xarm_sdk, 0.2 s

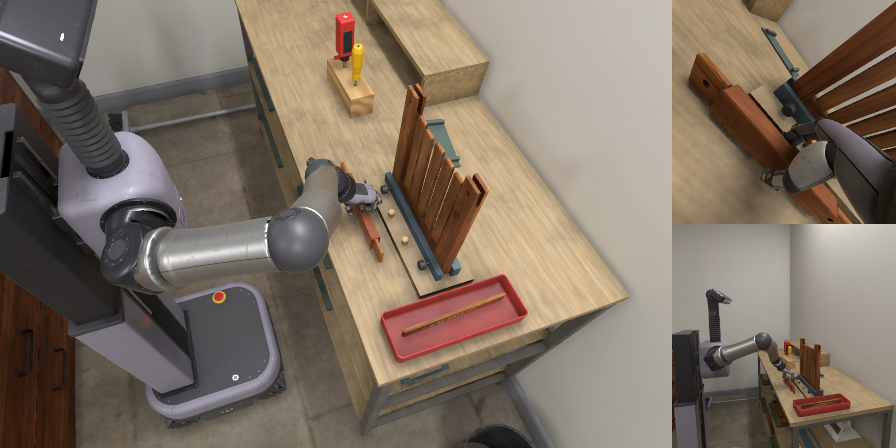R 509 -31 24, 0 0 -100, 100 -1 0, 32, tips 13 17 105, 20 61 106, 6 61 105, -8 34 55. Base. Camera 259 -578 877, 18 52 -84, 95 -32 1
arm.set_servo_cartesian([509.5, -30.6, 23.7, -179.9, 0.0, 89.5])
arm.set_gripper_position(332)
arm.move_thumb(12.9, 17.3, 104.8)
arm.move_index(20.2, 61.4, 105.7)
arm.move_middle(5.5, 61.4, 104.9)
arm.move_ring(-8.2, 33.5, 55.3)
base.move(0.0, 0.0, 0.0)

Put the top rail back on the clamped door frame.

arm.set_servo_cartesian([509.5, -30.5, 23.8, -179.9, 0.0, 89.5])
arm.set_gripper_position(234)
arm.move_thumb(12.9, 22.8, 104.8)
arm.move_index(20.2, 55.4, 105.7)
arm.move_middle(5.5, 57.4, 105.9)
arm.move_ring(-8.2, 33.5, 55.4)
base.move(0.0, 0.1, 0.0)
